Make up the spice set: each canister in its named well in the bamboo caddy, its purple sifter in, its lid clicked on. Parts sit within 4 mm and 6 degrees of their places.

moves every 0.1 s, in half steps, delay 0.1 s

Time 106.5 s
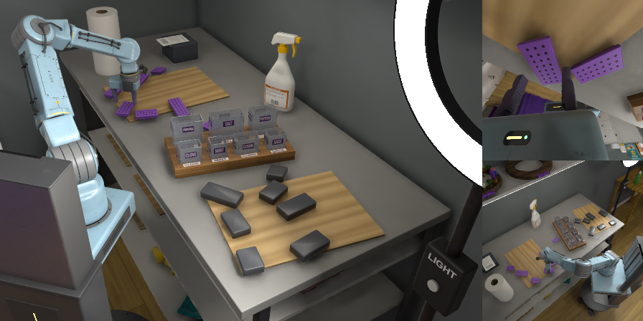C536 R408727637500600501599500486059e354644586

hold
hold
R500510498
R500520498
R500526500
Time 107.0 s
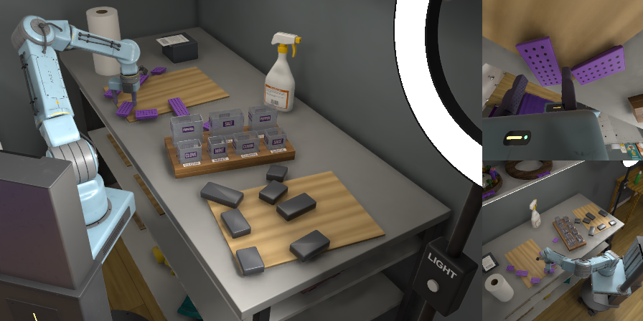C536 R408729637500600501599500486059e353645586

R500524500
R496516501
R492508501500500500460
R492504501500500500460
R494502501500500500460
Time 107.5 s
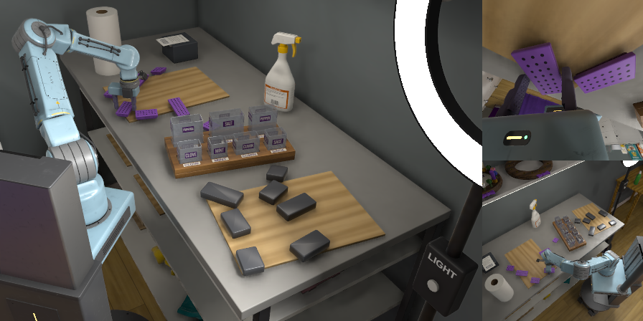C536 R407733637500600501599500486051e353647588

R496500501500500500460
R498500500500500500490
R500500500500500500490
R500500500500500500490
hold
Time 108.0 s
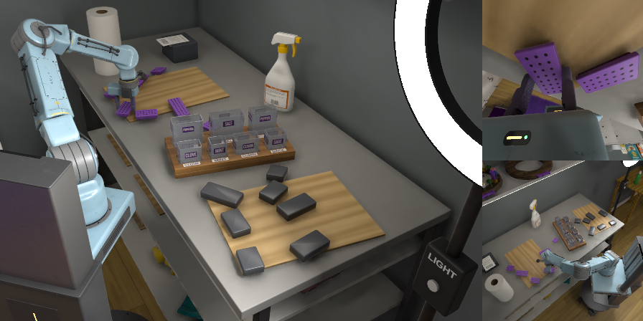C536 R406733637500600501599500486045e352648588

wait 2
R502484500
R502464500
R504442497500496500500
R512428496500492500500
R527414494498484500500
